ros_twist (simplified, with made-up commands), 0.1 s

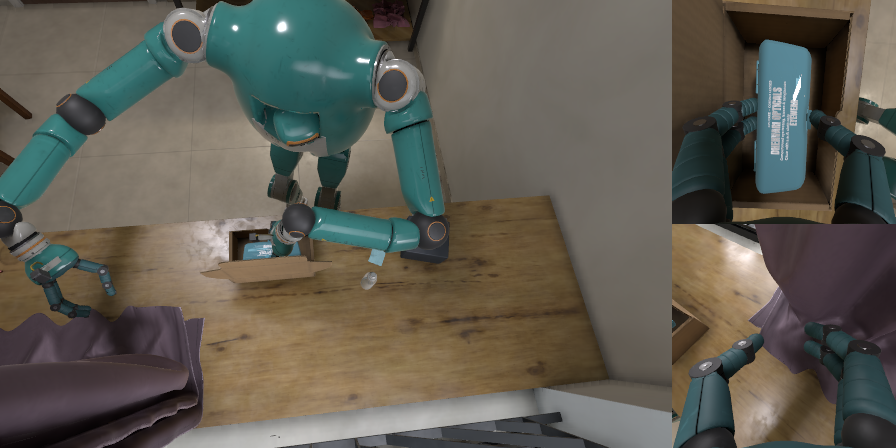R 656 -280 564, 40 64 -66, 85 -53 0, 45, tips 0 -32 146, 12 30 147, -12 30 147. L 419 27 444, 13 -34 -93, -93 -36 0, 54, tips 0 37 145, 12 -34 146, -12 -35 147. Base. Camera 617 217 1354, -33 -4 -94, -26 96 5

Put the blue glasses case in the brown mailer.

right_twist: {linear: {x: 0.000, y: 0.000, z: 0.000}, angular: {x: 0.00, y: 0.00, z: 0.00}}
right_gripper: {position: 0.045}
right_thumb: {thumb_x: 0.000, thumb_y: 0.000, thumb_z: 0.000}
right_index: {index_x: 0.000, index_y: 0.000, index_z: 0.000}
right_middle: {middle_x: 0.000, middle_y: 0.000, middle_z: 0.000}
left_twist: {linear: {x: -0.001, y: 0.009, z: -0.119}, angular: {x: 0.00, y: 0.00, z: 0.00}}
left_gripper: {position: 0.039}
left_thumb: {thumb_x: 0.000, thumb_y: 0.000, thumb_z: 0.000}
left_index: {index_x: 0.000, index_y: 0.000, index_z: 0.000}
left_middle: {middle_x: 0.000, middle_y: 0.000, middle_z: 0.000}
cmd_vel: {linear: {x: 0.000, y: 0.000}, angular: {z: 0.00}}
